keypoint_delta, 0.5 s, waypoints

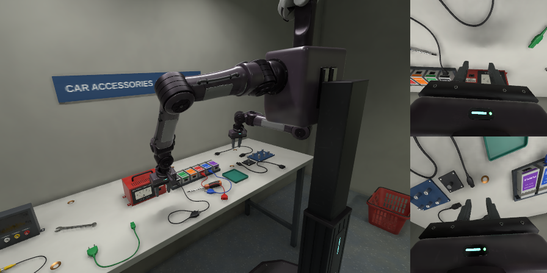R 184 458 1243, -8 97 23, -94 0 -33, 34. L -228 512 814, -19 94 29, -84 0 -54, 46. Base. Camera 610, -2 29 96, 100 5 0

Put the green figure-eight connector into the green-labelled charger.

R500500500 L395516364490490523492491520 B500500500
